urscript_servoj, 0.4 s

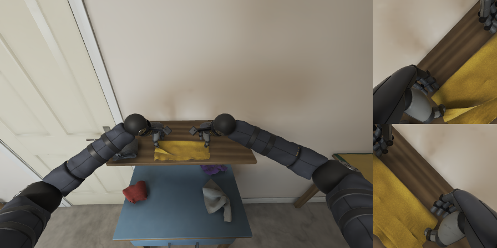R joints 66 32 -70 97 -139 71 -131, 619 -85 1156, 6 2 -100, 97 23 6, 35, tips 15 23 124, 21 72 125, 4 73 125, -12 73 121, -28 75 109. L joints 53 31 -51 98 36 -76 37, 621 126 1157, 7 -1 -100, -97 22 -7, 36, tips 16 -22 124, 21 -72 125, 4 -73 125, -13 -71 122, -28 -73 109. Torso joints 914. Base. Head 0 38. Camera 136 0 1638, 79 0 -62, 0 -100 0
servoj([1.1509, 0.5528, -1.2160, 1.6848, -2.4335, 1.2355, -2.2862]) # right
rq_move(162) # right
set_thumb([0.015, 0.023, 0.124]) # right
set_index([0.021, 0.072, 0.125]) # right
set_middle([0.004, 0.073, 0.125]) # right
set_ring([-0.012, 0.073, 0.121]) # right
set_little([-0.028, 0.075, 0.109]) # right
servoj([0.9273, 0.5496, -0.8904, 1.7148, 0.6203, -1.3331, 0.6432]) # left
rq_move(160) # left
set_thumb([0.016, -0.022, 0.124]) # left
set_index([0.021, -0.072, 0.125]) # left
set_middle([0.004, -0.073, 0.125]) # left
set_ring([-0.013, -0.071, 0.122]) # left
set_little([-0.028, -0.073, 0.109]) # left
set_torso([0.914])
set_base([0.000, 0.000, 0.0000])
set_head([-0.0016, 0.6641])

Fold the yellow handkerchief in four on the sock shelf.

servoj([1.2039, 0.4772, -1.2157, 1.5254, -2.3347, 1.2632, -2.3653]) # right
set_thumb([0.015, 0.022, 0.124]) # right
set_middle([0.004, 0.072, 0.125]) # right
set_ring([-0.013, 0.074, 0.121]) # right
set_little([-0.027, 0.076, 0.109]) # right
servoj([1.0064, 0.4707, -0.8972, 1.5433, 0.6782, -1.3805, 0.5824]) # left
rq_move(161) # left
set_thumb([0.015, -0.021, 0.124]) # left
set_middle([0.004, -0.072, 0.125]) # left
set_ring([-0.012, -0.073, 0.122]) # left
set_little([-0.027, -0.074, 0.109]) # left
set_base([0.000, 0.000, 0.0002])
set_head([-0.0004, 0.6627])
